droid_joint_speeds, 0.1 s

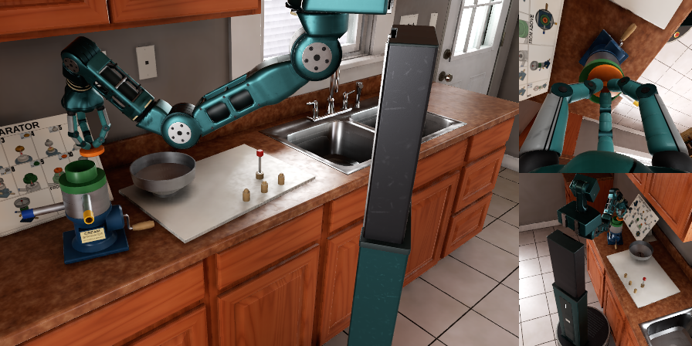R joints -16 54 81 -33 -106 -144, 636 94 292, -1 0 -100, -79 62 0, 8, tips 0 -13 151, 10 6 151, -11 6 151. Torso joints 804. Base. Camera -73 959 752, 26 -85 -46, -96 -29 1

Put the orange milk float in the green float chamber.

[-0.13, 0.07, -0.34, -0.01, 0.20, 0.18, 1.00, 0.000, 0.000, 0.000, 0.000, 0.000, 0.000, 0.000, 0.000, 0.000, 0.001, 0.000, 0.000, 0.00]
